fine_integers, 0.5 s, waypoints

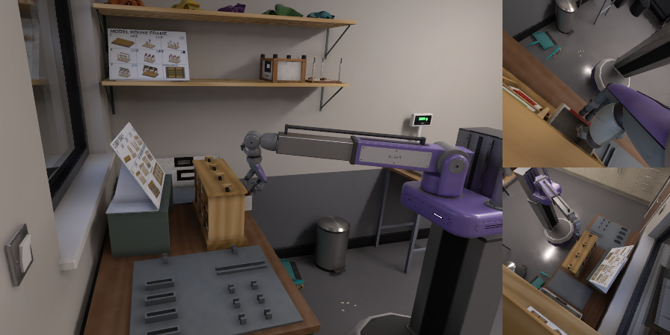R 745 -314 210, 51 3 -86, -86 -5 -51, 13, tips 15 33 122, 23 62 123, 6 62 123, -8 29 72, -18 31 65. Base. Camera 1114 978 757, -27 -91 -31, -96 27 3
74470,-31372,21000,-19666,18616,-5140,1328,1491,3347,12152,2324,6160,12268,600,6189,12272,-791,2925,7247,-1786,3084,6465,0,0,0

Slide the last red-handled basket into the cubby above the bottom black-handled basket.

74930,-31339,21336,-17187,16160,-7957,1365,1509,3382,12163,2323,6100,12272,599,6233,12301,-809,3056,7670,-1738,3264,7037,-3,0,1
